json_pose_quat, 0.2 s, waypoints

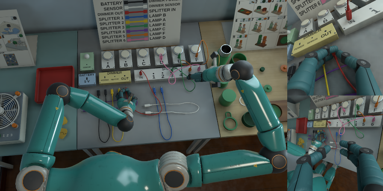R 437 -361 284, 34 47 -81, 17 -88 -44, 21, tips 0 -19 146, 12 18 147, -12 19 147. L 508 -83 17, 84 -5 -54, -29 -88 -37, 0, tips 0 9 143, 12 -1 144, -12 -12 146. Base. Camera -19 -120 1270, 37 -3 -93, -8 -100 0
{"right": {"position": [0.437, -0.361, 0.284], "rotation": [0.240, -0.951, -0.042, -0.188], "gripper": 0.021, "thumb": [0.000, -0.019, 0.146], "index": [0.012, 0.018, 0.147], "middle": [-0.012, 0.019, 0.147]}, "left": {"position": [0.508, -0.083, 0.017], "rotation": [0.092, -0.848, 0.222, -0.472], "gripper": 0.000, "thumb": [0.000, 0.009, 0.143], "index": [0.012, -0.001, 0.144], "middle": [-0.012, -0.012, 0.146]}, "base": [0.000, 0.000, 0.000]}

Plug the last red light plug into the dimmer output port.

{"right": {"thumb": [0.000, -0.020, 0.146], "middle": [-0.012, 0.020, 0.147]}, "left": {"position": [0.508, -0.082, 0.014], "rotation": [0.093, -0.850, 0.222, -0.468], "thumb": [0.000, -0.009, 0.134], "index": [0.012, 0.010, 0.137], "middle": [-0.012, 0.009, 0.137]}}
